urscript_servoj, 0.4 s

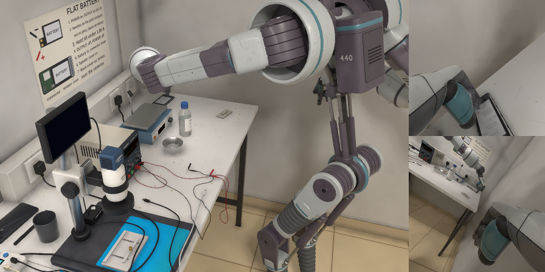R joints -34 13 43 138 79 -62 -53, 254 -387 76, 23 13 -97, 84 47 26, 0, tips 29 54 100, 26 60 154, 8 54 93. L joints 82 21 -77 52 97 -50 -50, 869 33 24, 1 -1 -100, -37 93 -1, 0, tips 30 -55 100, 26 -57 152, 8 -55 93. Torso joints 517. Base. Camera -591 1029 872, 64 -55 -53, -65 -76 0
servoj([-0.5936, 0.2348, 0.7441, 2.4078, 1.3831, -1.0766, -0.9220]) # right
rq_move(255) # right
set_thumb([0.029, 0.054, 0.100]) # right
set_index([0.026, 0.060, 0.154]) # right
set_middle([0.008, 0.054, 0.093]) # right
servoj([1.4342, 0.3582, -1.3462, 0.9162, 1.6990, -0.8764, -0.8717]) # left
rq_move(255) # left
set_thumb([0.030, -0.055, 0.100]) # left
set_index([0.026, -0.057, 0.152]) # left
set_middle([0.008, -0.055, 0.093]) # left
set_torso([0.517])
set_base([0.000, 0.000, 0.0000])

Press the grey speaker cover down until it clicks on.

servoj([-0.5901, 0.2374, 0.7439, 2.4101, 1.3806, -1.0769, -0.9164]) # right
set_thumb([0.029, 0.055, 0.099]) # right
set_index([0.025, 0.060, 0.154]) # right
servoj([1.4283, 0.3527, -1.3458, 0.9013, 1.6985, -0.8747, -0.8846]) # left
set_index([0.025, -0.059, 0.153]) # left
set_torso([0.516])
set_base([0.000, 0.000, 0.0004])
